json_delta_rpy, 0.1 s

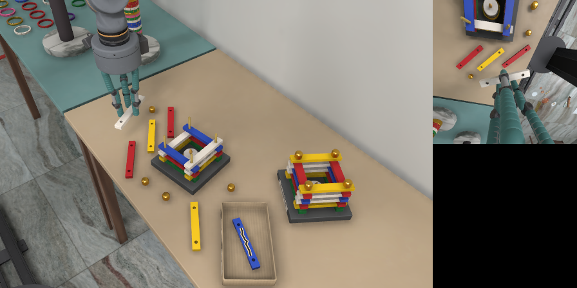R 545 81 133, 1 0 -100, -49 -87 0, 27. Camera 256 -592 760, 45 51 -73, 78 -63 4

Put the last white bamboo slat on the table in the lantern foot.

{"arm": {"position": {"x": 14.1, "y": -18.1, "z": 2.8}, "rotation": {"roll": 0.0, "pitch": 0.0, "yaw": -3.9}, "grip": 0.14}}
